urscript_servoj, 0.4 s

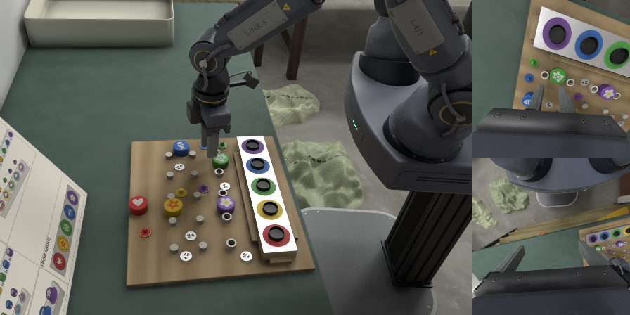R joints -14 7 28 107 -18 81 46, 312 -85 306, 0 0 -100, 0 100 0, 110. L joints -12 46 -11 91 -17 46 37, 515 175 58, 0 0 -100, -37 93 0, 29. Torso joints 528. Base. Camera 491 890 679, -4 -74 -67, -100 -2 7
servoj([-0.2372, 0.1135, 0.4806, 1.8708, -0.3172, 1.4163, 0.8104]) # right
rq_move(0) # right
servoj([-0.2105, 0.8008, -0.2007, 1.5882, -0.2881, 0.8112, 0.6473]) # left
rq_move(187) # left
set_torso([0.528])
set_base([0.000, 0.000, 0.0000])

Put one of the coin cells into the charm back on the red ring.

servoj([-0.2373, 0.1126, 0.4808, 1.8715, -0.3164, 1.4168, 0.8104]) # right
servoj([-0.1097, 0.9152, -0.1513, 1.3249, -0.2939, 0.9281, 0.4490]) # left
